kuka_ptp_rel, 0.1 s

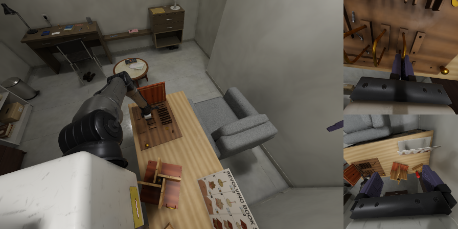R joints 109 2 -96 52 -72 98 -131, 627 4 741, 0 0 -100, 0 -100 0, 94. L joints 20 70 -97 65 115 -14 -23, 162 637 101, 0 0 -100, 1 -100 0, 5. Torso joints 679. Base. Head 71 58. Camera 182 65 1014, 17 50 -85, 95 -33 0

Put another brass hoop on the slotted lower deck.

R: PTP_REL {A1 -0.02, A2 -0.09, A3 0.01, A4 -0.12, A5 0.00, A6 -0.03, A7 -0.03}
L: PTP_REL {A1 2.75, A2 2.33, A3 -2.75, A4 3.47, A5 -3.60, A6 0.38, A7 4.26}
L: GRIP(0.5)
